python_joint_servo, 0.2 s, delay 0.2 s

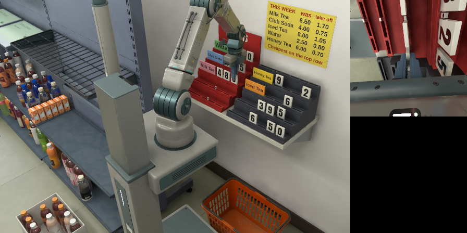R joints -19 37 0 98 -1 46 -74, 563 179 145, 0 -1 -100, 100 8 0, 5. Torso joints 577. Base. Camera -551 -884 1016, 46 67 -58, 79 -61 -7
arm.servo_j([-0.339, 0.646, 0.007, 1.703, -0.012, 0.796, -1.294])
arm.gripper.move(0.005)
torso.move(0.577)
base.move(0.000, 0.000, 0.000)

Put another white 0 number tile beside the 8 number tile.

arm.servo_j([-0.337, 0.646, 0.008, 1.705, -0.012, 0.793, -1.295])
arm.gripper.move(0.025)
